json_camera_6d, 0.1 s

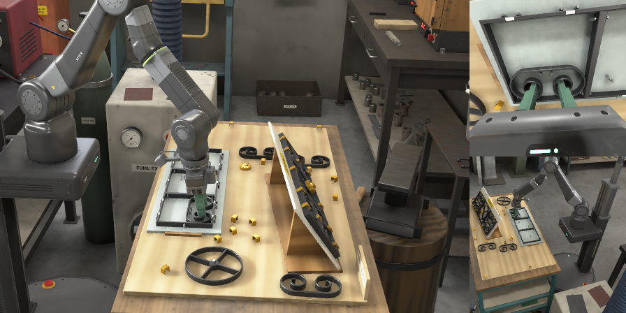R -83 134 1590, 11 90 43, 4 -44 90, 38. Base. Camera 858, 3 -90 -44
{"arm": {"position": [-0.083, 0.134, 1.590], "rotation": [-0.993, 0.080, 0.082, 0.039, -0.437, 0.899], "gripper": 0.038}, "base": [0.000, 0.000, 0.000]}

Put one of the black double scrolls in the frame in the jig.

{"arm": {"position": [-0.082, 0.130, 1.588], "rotation": [-0.993, 0.082, 0.082, 0.038, -0.437, 0.899], "gripper": 0.048}, "base": [0.000, 0.000, 0.000]}
